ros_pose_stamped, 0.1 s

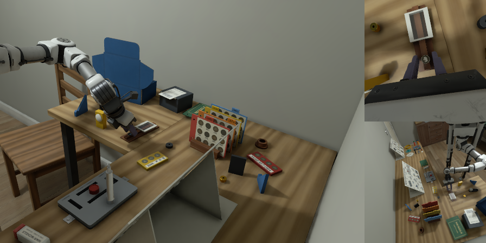R 710 -12 32, 44 28 -85, 54 -84 0, 33. Base. Camera 552 -963 606, 32 82 -48, 95 -31 9
pose: {position: {x: 0.7100, y: -0.0123, z: 0.0316}, orientation: {x: -0.923, y: -0.274, z: -0.260, w: 0.075}}
gripper: {position: 0.0328}
base: {forward: 0.0000, left: 0.0000, turn_left: 0.000}

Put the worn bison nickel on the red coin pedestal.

pose: {position: {x: 0.7116, y: -0.0117, z: 0.0281}, orientation: {x: -0.923, y: -0.273, z: -0.261, w: 0.075}}
gripper: {position: 0.0329}
